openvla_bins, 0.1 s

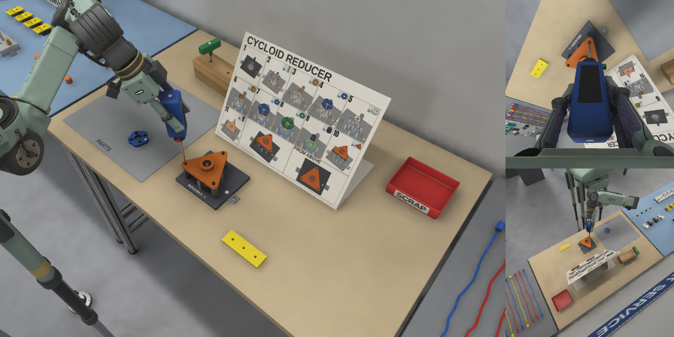R -169 -116 885, 45 55 71, -5 -77 63, 41. Base. Camera 831, -2 -64 -77

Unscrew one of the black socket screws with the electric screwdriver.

128 128 128 128 122 121 68 128 128 128
